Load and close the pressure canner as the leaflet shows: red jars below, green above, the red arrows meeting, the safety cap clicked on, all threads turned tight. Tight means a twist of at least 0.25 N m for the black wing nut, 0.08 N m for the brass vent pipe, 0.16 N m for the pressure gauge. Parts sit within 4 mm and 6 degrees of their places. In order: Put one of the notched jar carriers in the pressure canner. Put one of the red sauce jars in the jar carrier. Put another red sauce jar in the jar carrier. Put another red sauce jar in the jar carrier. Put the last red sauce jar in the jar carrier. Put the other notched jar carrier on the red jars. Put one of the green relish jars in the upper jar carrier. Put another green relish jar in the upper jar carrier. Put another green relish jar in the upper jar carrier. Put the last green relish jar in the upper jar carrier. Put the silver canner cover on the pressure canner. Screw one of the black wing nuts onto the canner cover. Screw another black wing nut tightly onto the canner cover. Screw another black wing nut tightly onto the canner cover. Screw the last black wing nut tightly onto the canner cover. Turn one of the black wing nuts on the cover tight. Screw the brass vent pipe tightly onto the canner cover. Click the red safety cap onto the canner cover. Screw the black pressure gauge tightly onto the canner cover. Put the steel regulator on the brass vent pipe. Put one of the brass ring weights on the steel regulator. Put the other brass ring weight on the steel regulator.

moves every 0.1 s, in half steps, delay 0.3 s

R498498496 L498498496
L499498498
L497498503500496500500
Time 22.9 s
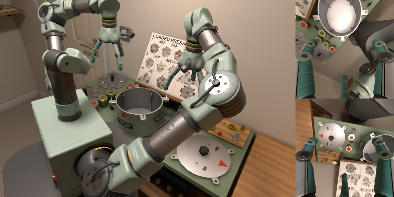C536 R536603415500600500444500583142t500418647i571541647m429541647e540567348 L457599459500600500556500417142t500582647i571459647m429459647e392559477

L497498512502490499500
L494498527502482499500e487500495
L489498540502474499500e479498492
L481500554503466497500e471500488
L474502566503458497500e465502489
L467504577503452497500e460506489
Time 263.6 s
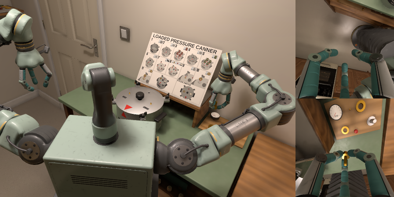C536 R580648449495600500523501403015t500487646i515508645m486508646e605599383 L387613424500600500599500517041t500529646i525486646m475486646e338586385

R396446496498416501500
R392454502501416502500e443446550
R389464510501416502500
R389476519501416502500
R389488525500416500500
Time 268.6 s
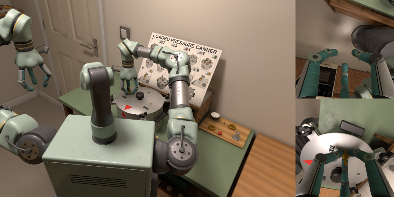C536 R475652477503600499581498559015t500486646i515508646m486508646e528590434 L386613424500600500599500517041t500529646i525486646m475486646e338586385

R506498498506648498500e501520506
R506498498504650498500
R507498497504650498500
R507498495504650498500i487494493m511495495
R507498495504648498500
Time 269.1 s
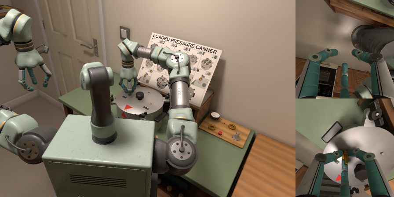C536 R475652478503600499590497457015t500486646i516507646m486508646e529591434 L386613424500600500599500517041t500529646i525486646m475486646e338585385

R507498495504648498500
R506498493503648497500
R504498494503650497500
R504498494503650497500
R503498492504650498500
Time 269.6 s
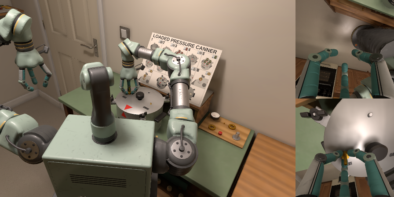C536 R475652478502600499504499400015t500486646i515508646m486508646e530594435 L386613424500600500599500517041t500529646i525486646m475486646e338585385

R503498492504648498500
R501498493504648498500
R501498493504648498500
R501498493504648498500
R502498495504648498500
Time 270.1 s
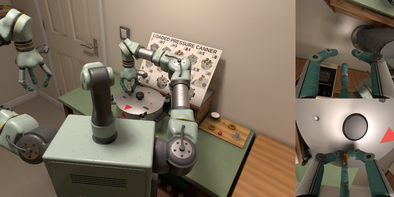C536 R475652478503600499413502450015t500486646i514508645m486508646e531596436 L386613424500600500599500517041t500529646i525486646m475486646e338586385

R500498496504648498500
R500498496504644498500
R500498496504620498500
R501498497502590499500
R501498497502568499500i489492493e493538509
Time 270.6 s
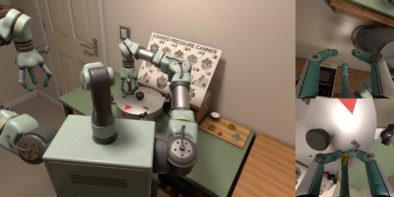C536 R475652478503600499415503553015t500486646i515508646m486508646e531599437 L386613424500600500599500517041t500529646i525486646m475486646e338586385

R501496497502558499500e491568515
R501498497502556499500
R501498497501542502500
R501498497501526502500
hold
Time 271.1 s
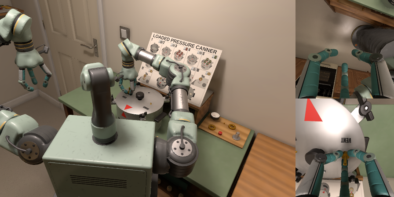C536 R475652478504600499462502592015t500486646i515508645m486508646e530605438 L386613424500600500599500517041t500529646i525486646m475486646e338586385

hold
hold
hold
R502498499500492500500t500507497i493496497m507496497
R502498499500480500500t500501500i499499500m501499500
R502498499498440501500t500499500i501500500m499501500
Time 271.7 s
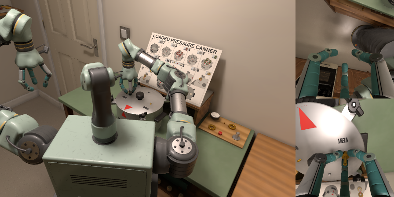C536 R475652477503600499477502597015t500486646i515508645m486508646e529614440 L386613424500600500599500517041t500529646i525486646m475486646e338586385

R502498499498398501500t500498500i502501500m498502500
R501498497496366502500t500497499i503502499m497502499
R503496497496354502500t500493499i505503500m496503500e502476495
R503496497494350502500t500493499
R503496497494350502500t500495500i502501501
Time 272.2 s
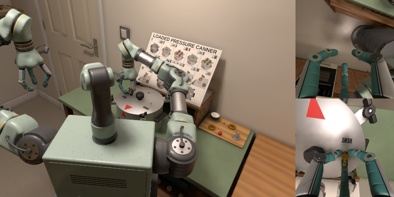C536 R475652478503600499442503581020t500483647i516509646m484509646e529612440 L386613424500600500599500517041t500529646i525486646m475486646e338586385

R501498497494350502500t500499500
R501498497496350502500
R503498497496348502500e498482496
R503496497494348502500i500501500
R503496497494348502500
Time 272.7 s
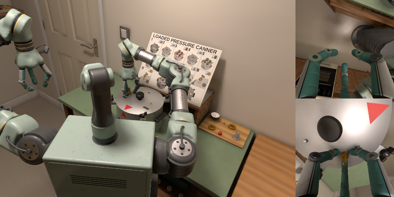C536 R475652478503600498401503486030t500476646i520511646m480511646e530606439 L386613424500600500599500517041t500529646i525486646m475486646e338586385

R502496499494350502500
R501498497494350502500
R503498497494350502500
R503498497497348503500
R503498497497348503500
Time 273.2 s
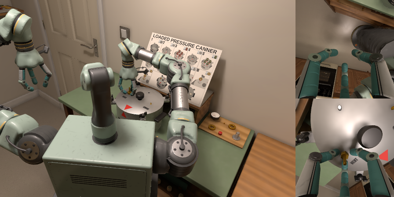C536 R475652478503600498468500405030t500477646i520512646m480511646e530601438 L386613424500600500599500517041t500529646i525486646m475486646e338586385

R503498497497348503500e496492500
R501496497494350502500
R501498497494350502500
R501498497494350502500
R503498497496348502500
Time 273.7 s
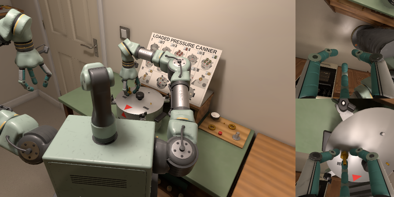C536 R475652478503600499570497429030t500477646i520512646m480511646e530597436 L386613424500600500599500517041t500529646i525486646m475486646e338586385

R503496497496348502500
R503496497496348502500
R503496497494348502500
R504498498494348502500
R501498497494350502500e494500501
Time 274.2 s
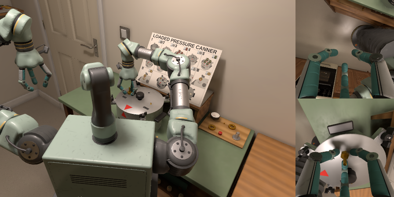C536 R475652478503600499595497531030t500477646i520512646m480511646e530594435 L386613424500600500599500517041t500529646i525486646m475486646e338586385

R501498497494350502500
R501498497494358502500
R503498497496398502500
R503498497499444503500
hold
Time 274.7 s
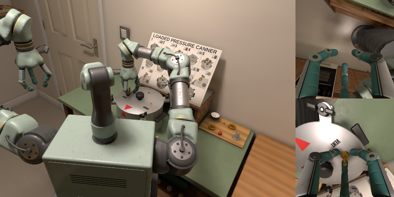C536 R475652478503600499516501599030t500477646i520512646m480511646e529592435 L386613424500600500599500517041t500529646i525486646m475486646e338586385

hold
R501498497500500500500
hold
hold
R503496497500506500500t500507500i494496500m507496500
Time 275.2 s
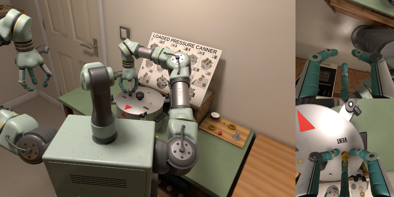C536 R475652478503600499481502598030t500477646i520512646m480511646e529592435 L386613424500600500599500517041t500529646i525486646m475486646e338586385

R503496497502518499500t500501500i499499500m502499500
R504496498502558499500t500504498i494496497m507496497
R503498497504602498500t500504500i496498500m504497500
R503498497504634498500t500503501i498499501m499500501
R503498497506646498500t500497501i501501501m499500500
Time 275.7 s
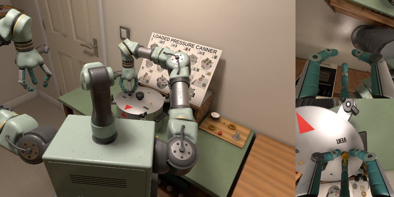C536 R475652478503600499487502599024t500480646i517510646m484509646e529592435 L386613424500600500599500517041t500529646i525486646m475486646e338586385

R503500497506650498500t500501498i495498497m506496496e499520507
R503500497506652498500t500506496i490495494m511494494
R501498497504652498500t500510496i487493493m514492493
R501496497506652499500
R501496497506652499500
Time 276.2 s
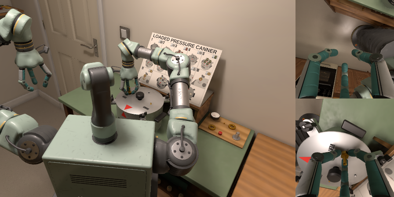C536 R475652478503600499574498567018t500482645i515508645m486508645e529593435 L386613424500600500599500517041t500529646i525486646m475486646e338586385

R501496497506652498500
R502498499506652498500
R502498499506650498500
R504498498506650498500
R504498498506652498500e497524508
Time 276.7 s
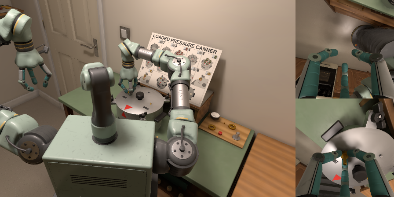C536 R475652478503600499593497463015t500484645i514507645m488508645e530596436 L386613424500600500599500517041t500529646i525486646m475486646e338586385

R504498498504652498500
R504498498506652498500i488496495m511492494
R504498498506652498500
R504498498506652498500
R503498497506652498500
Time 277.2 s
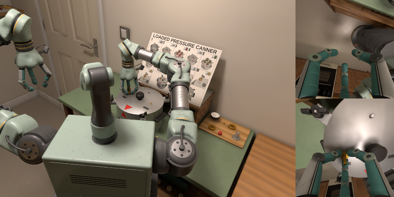C536 R475652478503600498509498400015t500484645i514507645m488508645e530600437 L386613424500600500599500517041t500529646i525486646m475486646e338586385

R505498496504650498500
R505498496504650498500
R505498496504650498500e492530508
R505498496506652498500
R503498497506652498500
